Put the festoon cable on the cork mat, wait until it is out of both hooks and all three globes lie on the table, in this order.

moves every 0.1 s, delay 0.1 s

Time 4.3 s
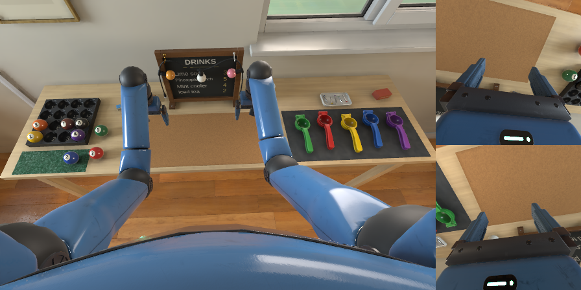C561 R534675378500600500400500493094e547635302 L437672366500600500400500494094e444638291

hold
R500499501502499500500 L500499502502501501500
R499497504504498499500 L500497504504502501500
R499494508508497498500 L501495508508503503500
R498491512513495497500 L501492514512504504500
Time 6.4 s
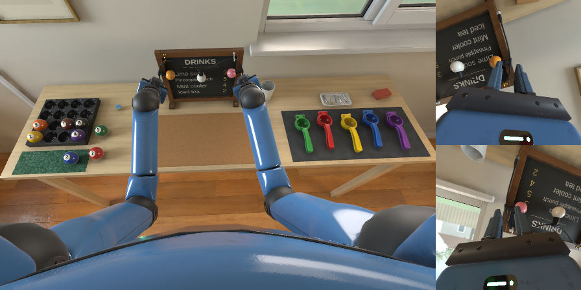C561 R526651408497546589414544474028e548646282 L440650402488547588411456512028e448647274

R495486514516493496500 L503487516516506505500
R496487512514494497500 L503488514514505504500
R497490509511496498500 L502491511510504504500
R498493505507497499500 L502493507506503503500
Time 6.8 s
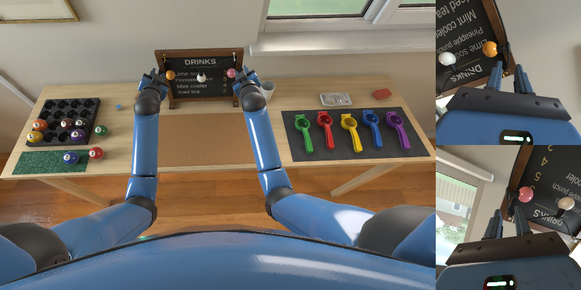C561 R524645414490526596419553477028e549646282 L441645409493525597416446508028e448647274

R499496502504498500500 L501496503504501501500
hold
R500500500
hold
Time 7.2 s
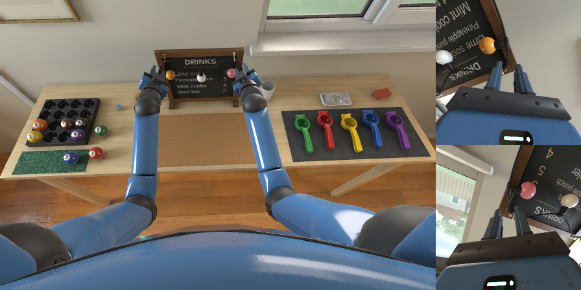C561 R523644415487521597419555478028e549646282 L441644410494520598417444507028e448647274

L500500500
R499501503 L500501504
R499502509500500499500 L500502509
R499503516 L500503516499501500500
R498505523 L500505522
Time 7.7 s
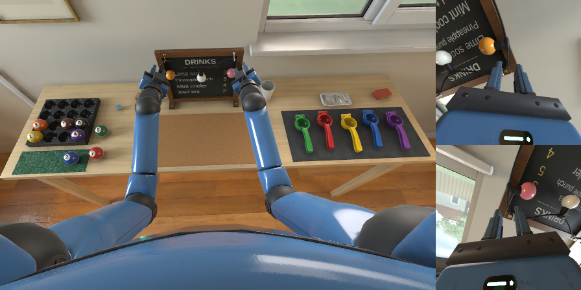C561 R523644417488521597420555478028e549645284 L441644412494520598417444507028e448646276

R498506524 L500506523
R498504520 L500505520
R498502513 L500503513
R499501507 L500500507
